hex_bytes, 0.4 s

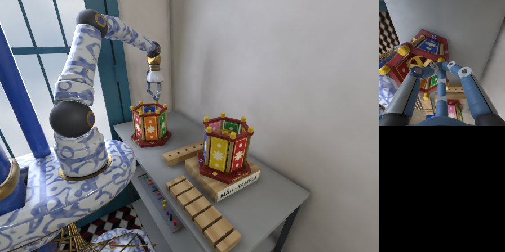R -180 327 988, 0 100 0, 100 0 6, 0, tips 0 -7 147, 6 3 147, -6 3 147. Base. Camera 542, 1 46 89, 100 -2 0

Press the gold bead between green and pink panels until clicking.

4FDA6C7DE800800800FFF80082F7F07C77E17D58367E17D5800800800
